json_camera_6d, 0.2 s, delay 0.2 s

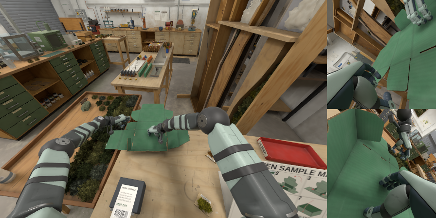R -64 191 749, 0 72 69, -87 -34 35, 61, tips 13 4 105, 17 75 106, 3 80 105, -11 81 102. L -279 109 831, 23 52 82, -67 70 -25, 22, tips 13 -15 90, 14 -63 91, 5 -37 63, -8 -34 56. Base. Head 0 43. Camera 665, 0 -73 -68
{"right": {"position": [-0.064, 0.191, 0.749], "rotation": [-0.489, 0.601, -0.632, -0.872, -0.341, 0.351], "gripper": 0.061, "thumb": [0.013, 0.004, 0.105], "index": [0.017, 0.075, 0.106], "middle": [0.003, 0.080, 0.105], "ring": [-0.011, 0.081, 0.102]}, "left": {"position": [-0.279, 0.109, 0.831], "rotation": [0.705, 0.495, -0.507, -0.671, 0.697, -0.253], "gripper": 0.022, "thumb": [0.013, -0.015, 0.090], "index": [0.014, -0.063, 0.091], "middle": [0.005, -0.037, 0.063], "ring": [-0.008, -0.034, 0.056]}, "base": [0.000, 0.000, 0.000], "head": [0.001, 0.749]}

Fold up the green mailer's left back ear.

{"right": {"position": [-0.061, 0.204, 0.756], "rotation": [-0.489, 0.599, -0.635, -0.872, -0.332, 0.359], "gripper": 0.069, "thumb": [0.013, -0.001, 0.104], "index": [0.017, 0.080, 0.105], "middle": [0.004, 0.080, 0.105], "ring": [-0.011, 0.081, 0.102]}, "left": {"position": [-0.281, 0.118, 0.842], "rotation": [0.708, 0.495, -0.504, -0.670, 0.697, -0.255], "gripper": 0.022, "thumb": [0.013, -0.015, 0.090], "index": [0.013, -0.063, 0.091], "middle": [0.005, -0.037, 0.063], "ring": [-0.008, -0.034, 0.056]}, "base": [0.000, 0.000, 0.000], "head": [0.001, 0.748]}
